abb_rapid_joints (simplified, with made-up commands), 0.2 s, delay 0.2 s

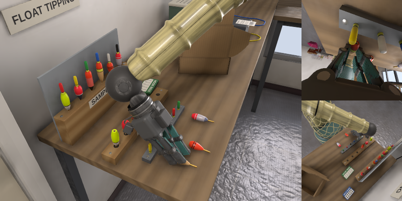R joints 120 18 39 87 -24 -84 40, 697 -80 831, -61 7 -79, -11 -99 1, 19. Torso joints 488. Camera 603 321 1333, 29 -73 -62, -94 -35 -3
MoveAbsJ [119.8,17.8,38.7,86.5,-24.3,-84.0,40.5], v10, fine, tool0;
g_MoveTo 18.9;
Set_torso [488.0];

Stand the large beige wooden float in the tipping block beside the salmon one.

MoveAbsJ [125.4,18.7,37.4,91.6,-28.7,-76.2,42.2], v150, fine, tool0;
g_MoveTo 13.2;
